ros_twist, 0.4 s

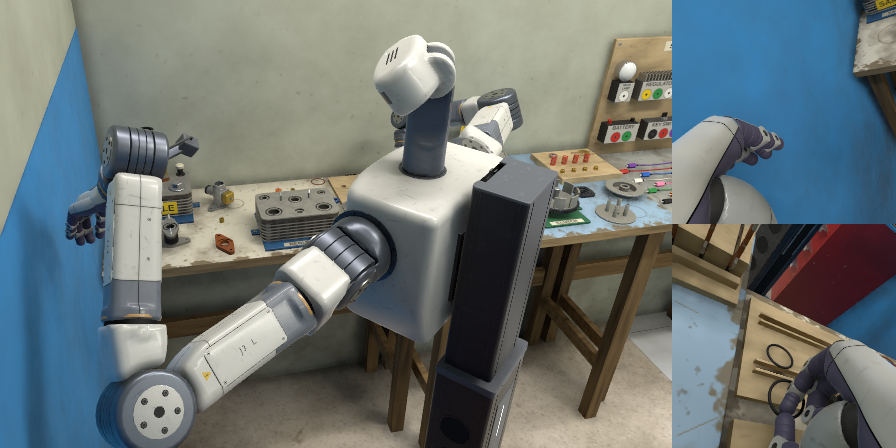R 353 -549 32, 0 0 -100, -50 86 0, 0, tips 18 41 105, 19 55 108, 7 43 68, -10 41 60, -21 40 55. L 366 389 339, 0 0 -100, -100 4 0, 96, tips 15 12 123, 21 -106 124, 4 -106 125, -13 -107 122, -28 -104 102. Base. Camera -361 863 879, 48 -71 -52, -82 -58 3

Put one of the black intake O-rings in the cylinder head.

right_twist: {linear: {x: 0.000, y: 0.000, z: 0.000}, angular: {x: 0.00, y: 0.00, z: 0.00}}
right_gripper: {position: 0.000}
right_thumb: {thumb_x: 0.000, thumb_y: 0.000, thumb_z: 0.000}
right_index: {index_x: 0.000, index_y: 0.000, index_z: 0.000}
right_middle: {middle_x: 0.000, middle_y: 0.000, middle_z: 0.000}
right_ring: {ring_x: 0.000, ring_y: 0.000, ring_z: 0.000}
right_little: {little_x: 0.000, little_y: 0.000, little_z: 0.000}
left_twist: {linear: {x: 0.000, y: 0.000, z: 0.000}, angular: {x: 0.00, y: 0.00, z: 0.00}}
left_gripper: {position: 0.096}
left_thumb: {thumb_x: 0.000, thumb_y: 0.000, thumb_z: 0.000}
left_index: {index_x: 0.000, index_y: 0.000, index_z: 0.000}
left_middle: {middle_x: 0.000, middle_y: 0.000, middle_z: 0.000}
left_ring: {ring_x: 0.000, ring_y: 0.000, ring_z: 0.000}
left_little: {little_x: 0.000, little_y: 0.000, little_z: 0.000}
cmd_vel: {linear: {x: 0.000, y: 0.000}, angular: {z: 0.000}}
